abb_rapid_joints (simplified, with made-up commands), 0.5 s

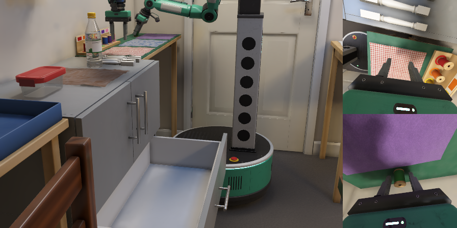R joints 7 26 -6 98 22 -74 9, 598 -374 825, 47 0 -88, 0 100 0, 50. L joints 53 58 -79 114 64 -79 -33, 470 289 885, 0 1 -100, 100 1 0, 49. Torso joints 748. Base. Camera -172 2040 1127, 21 -92 -32, -98 -22 0
T_ROB_R: MoveAbsJ [7.2,26.0,-6.2,98.1,22.5,-73.9,9.4], v10, fine, tool0;
T_ROB_R: g_MoveTo 50.0;
T_ROB_L: MoveAbsJ [53.3,58.3,-79.5,114.1,63.6,-79.1,-32.5], v10, fine, tool0;
T_ROB_L: g_MoveTo 48.8;
Set_torso [748.3];
Set_base [0.0,0.0,0.0];

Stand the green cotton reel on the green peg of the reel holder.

T_ROB_R: MoveAbsJ [7.2,26.0,-6.2,98.1,22.5,-74.1,9.4], v10, fine, tool0;
T_ROB_R: g_MoveTo 40.0;
